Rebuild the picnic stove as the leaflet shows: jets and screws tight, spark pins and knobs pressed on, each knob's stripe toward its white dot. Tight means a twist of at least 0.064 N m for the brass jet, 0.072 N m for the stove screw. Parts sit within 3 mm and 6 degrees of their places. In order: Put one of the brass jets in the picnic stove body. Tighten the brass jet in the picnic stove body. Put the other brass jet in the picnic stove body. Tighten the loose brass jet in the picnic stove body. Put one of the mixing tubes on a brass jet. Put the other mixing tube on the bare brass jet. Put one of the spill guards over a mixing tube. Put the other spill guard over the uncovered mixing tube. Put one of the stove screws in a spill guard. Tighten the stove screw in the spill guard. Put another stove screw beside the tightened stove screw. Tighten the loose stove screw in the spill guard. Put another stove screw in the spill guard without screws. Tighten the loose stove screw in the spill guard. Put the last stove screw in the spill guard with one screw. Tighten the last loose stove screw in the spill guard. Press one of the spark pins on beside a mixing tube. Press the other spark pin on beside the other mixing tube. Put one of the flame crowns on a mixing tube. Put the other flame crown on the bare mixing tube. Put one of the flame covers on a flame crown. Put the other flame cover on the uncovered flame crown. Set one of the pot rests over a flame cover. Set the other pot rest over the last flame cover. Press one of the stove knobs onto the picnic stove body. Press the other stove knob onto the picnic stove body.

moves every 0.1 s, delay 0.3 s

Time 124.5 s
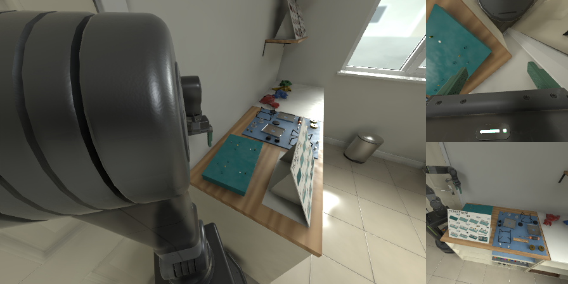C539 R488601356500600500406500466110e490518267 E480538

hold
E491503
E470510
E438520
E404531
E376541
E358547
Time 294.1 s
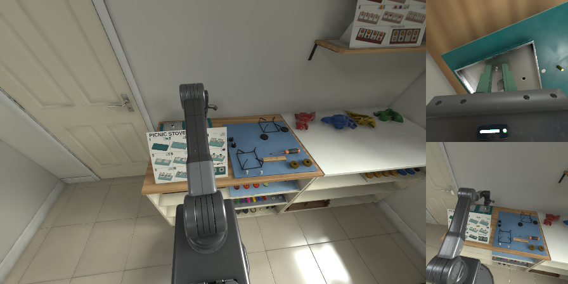C547 R489682463500600500492500400017e485579381 E494546

R500499499501442500500
R500499499500445500483
R500499499500465500500
R500499499500487500500
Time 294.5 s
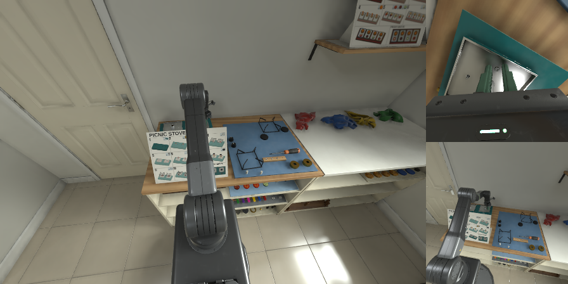C547 R489682463500600500578500437017e485579381 E494546

hold
hold
hold
R500499499500504500500
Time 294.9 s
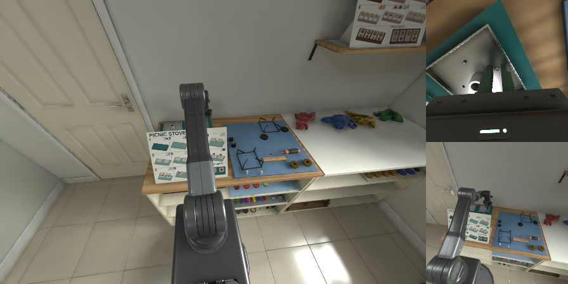C547 R489682463500600500597500475008e485579381 E494546

R500500499500524500500
R500500499500546500500
R500500499500556500500
R500500499500558500500
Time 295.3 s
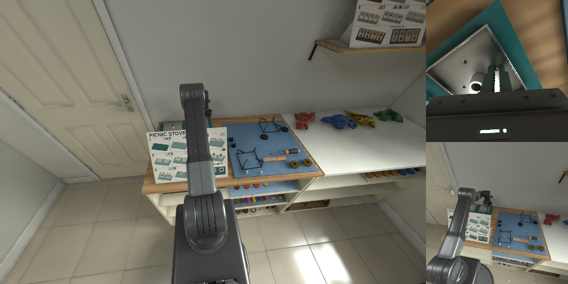C547 R489682463500600500595500468007e485579381 E494546

R500500499500559500500
R500500499500559500500
R500500499500558500500
R500500499500558500500
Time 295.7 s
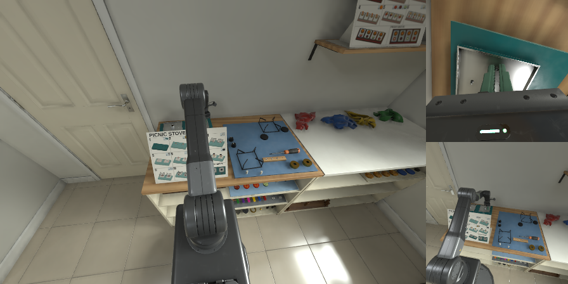C547 R489682463500600500542500409007e485579381 E494546

R500500498500559500500
R500500498500559500500
R500500498500558500500
R500499498500558501500
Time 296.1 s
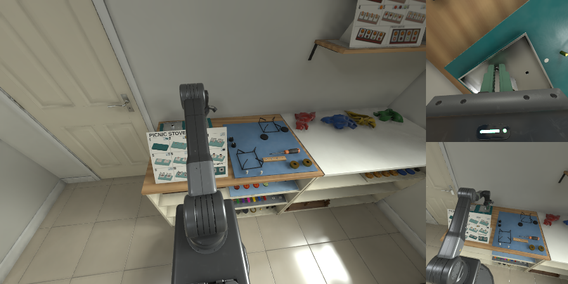C547 R489682463500600500468500405007e485579381 E494546

R500500498500559501500
R500500498500559500500
R500499498499558500500
R500499498500558501500
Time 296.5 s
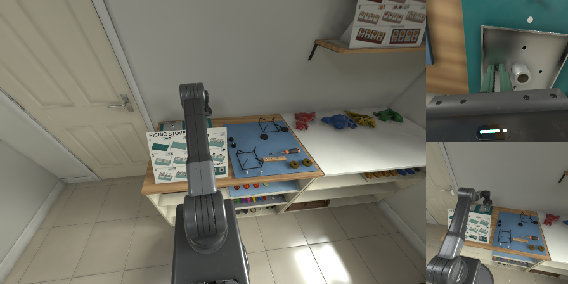C547 R489682463500600500404500473007e485579381 E494546

R500499498500559501500
R500500498500559500500
R500500498499558500500
R500500498500558500500
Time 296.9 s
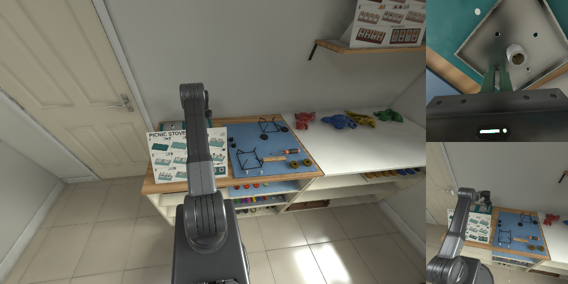C547 R489682463500600501417500556007e485579381 E494546

R499500498500559501500
R499500498500559501500
R500500499500558500500
R500500499500558500500
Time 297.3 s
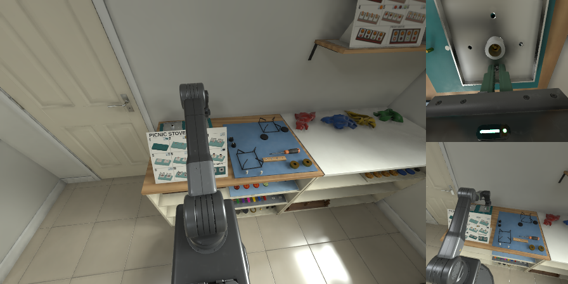C547 R489682463500600500489500599007e485579381 E494546

R500500499500559500500
R500499499500555501500
R500499499500534500500
R500499499500513500500
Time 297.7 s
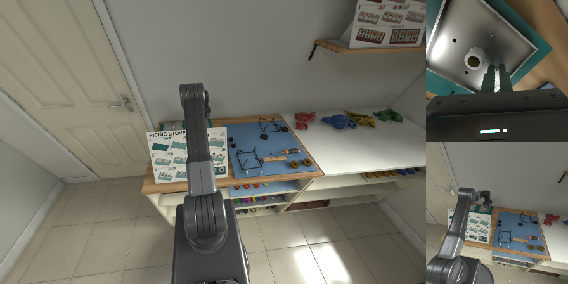C547 R489682463500600500568500573007e485579381 E494546

hold
hold
R500499499500499500514
R500499499500500500510
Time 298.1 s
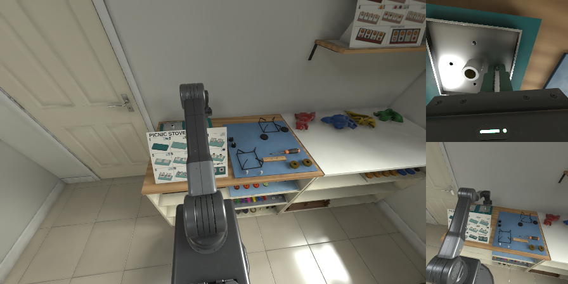C547 R489682463500600500592500539007e485579381 E494546

hold
hold
hold
hold
R500499499500496500500
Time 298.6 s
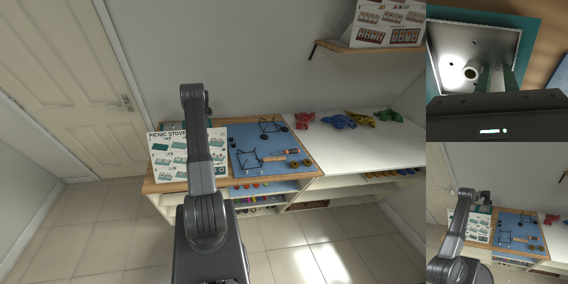C547 R489682463500600500592500539021e485579381 E494546

R500499499500476500500
R500500499500454500500
R500500499500444500500
R500499499500442500500
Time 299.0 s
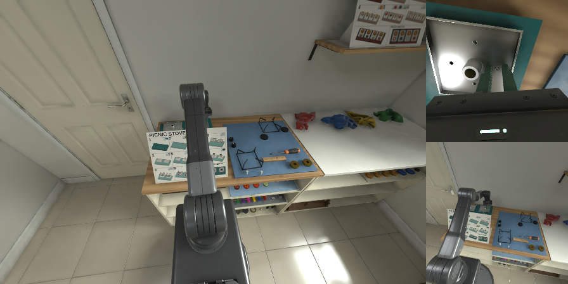C547 R489682463500600500590500545017e485579381 E494546

R500499499501441500500
R500499499500441500500
R500499499500442500500
R500499499500442500500
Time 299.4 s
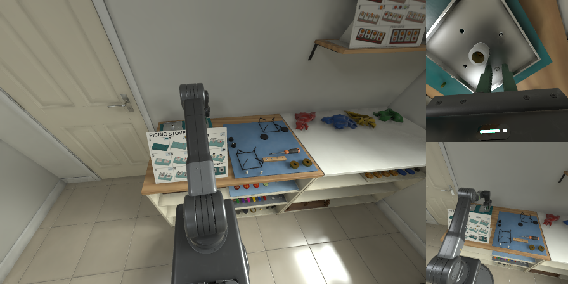C547 R489682463500600500529500596017e485579381 E494546

R500499499500442500500
R500499499500442500500
R500499499500442500500
R501499499500442500500
